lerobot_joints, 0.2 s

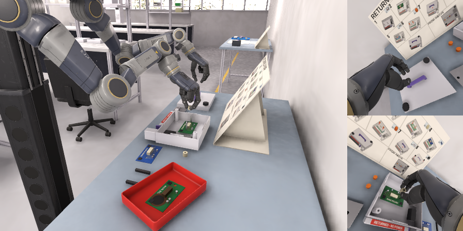R joints -11 45 -56 76 -3 -97 79, 511 52 104, 3 -2 -100, 94 -35 4, 6, tips 15 37 124, 24 59 125, 6 58 125, -10 43 56, -22 42 51. L joints 61 46 -57 81 50 -71 -17, 558 356 127, 0 0 -100, -97 26 0, 16, tips 15 -32 124, 24 -62 126, 6 -62 125, -10 -40 66, -21 -39 60. Torso joints 681. Base. Camera 504 -794 447, -6 91 -42, 100 7 1
{"right_j1.pos": -10.6, "right_j2.pos": 44.7, "right_j3.pos": -56.1, "right_j4.pos": 76.0, "right_j5.pos": -3.1, "right_j6.pos": -97.4, "right_j7.pos": 79.3, "right_grip.pos": 6, "right_thumb_x.pos": 14.6, "right_thumb_y.pos": 37.3, "right_thumb_z.pos": 123.7, "right_index_x.pos": 24.2, "right_index_y.pos": 59.2, "right_index_z.pos": 125.0, "right_middle_x.pos": 5.9, "right_middle_y.pos": 57.7, "right_middle_z.pos": 124.7, "right_ring_x.pos": -10.5, "right_ring_y.pos": 43.2, "right_ring_z.pos": 55.8, "right_little_x.pos": -21.9, "right_little_y.pos": 41.7, "right_little_z.pos": 51.1, "left_j1.pos": 61.4, "left_j2.pos": 46.3, "left_j3.pos": -56.8, "left_j4.pos": 81.0, "left_j5.pos": 49.8, "left_j6.pos": -70.9, "left_j7.pos": -17.0, "left_grip.pos": 16, "left_thumb_x.pos": 14.9, "left_thumb_y.pos": -31.6, "left_thumb_z.pos": 124.3, "left_index_x.pos": 23.9, "left_index_y.pos": -62.3, "left_index_z.pos": 125.6, "left_middle_x.pos": 6.2, "left_middle_y.pos": -61.8, "left_middle_z.pos": 125.4, "left_ring_x.pos": -9.7, "left_ring_y.pos": -40.5, "left_ring_z.pos": 66.1, "left_little_x.pos": -21.3, "left_little_y.pos": -38.6, "left_little_z.pos": 60.0, "t1.pos": 680.6, "forward.pos": 0.0, "left.pos": 0.0, "turn_left.pos": 0.0}

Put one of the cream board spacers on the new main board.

{"right_j1.pos": -16.0, "right_j2.pos": 46.3, "right_j3.pos": -55.1, "right_j4.pos": 67.3, "right_j5.pos": -2.7, "right_j6.pos": -92.5, "right_j7.pos": 82.5, "right_grip.pos": 0, "right_thumb_x.pos": 15.8, "right_thumb_y.pos": 48.2, "right_thumb_z.pos": 119.9, "right_index_x.pos": 22.7, "right_index_y.pos": 52.8, "right_index_z.pos": 122.7, "right_middle_x.pos": 5.6, "right_middle_y.pos": 53.8, "right_middle_z.pos": 123.0, "right_ring_x.pos": -10.7, "right_ring_y.pos": 43.6, "right_ring_z.pos": 55.5, "right_little_x.pos": -21.2, "right_little_y.pos": 40.8, "right_little_z.pos": 51.9, "left_j1.pos": 61.4, "left_j2.pos": 46.3, "left_j3.pos": -56.8, "left_j4.pos": 81.1, "left_j5.pos": 49.8, "left_j6.pos": -71.1, "left_j7.pos": -16.9, "left_grip.pos": 16, "left_thumb_x.pos": 14.9, "left_thumb_y.pos": -31.4, "left_thumb_z.pos": 124.3, "left_index_x.pos": 23.9, "left_index_y.pos": -62.4, "left_index_z.pos": 125.6, "left_middle_x.pos": 6.2, "left_middle_y.pos": -61.9, "left_middle_z.pos": 125.3, "left_ring_x.pos": -9.7, "left_ring_y.pos": -40.5, "left_ring_z.pos": 66.1, "left_little_x.pos": -21.1, "left_little_y.pos": -38.6, "left_little_z.pos": 60.1, "t1.pos": 680.1, "forward.pos": 0.0, "left.pos": -0.1, "turn_left.pos": 0.0}
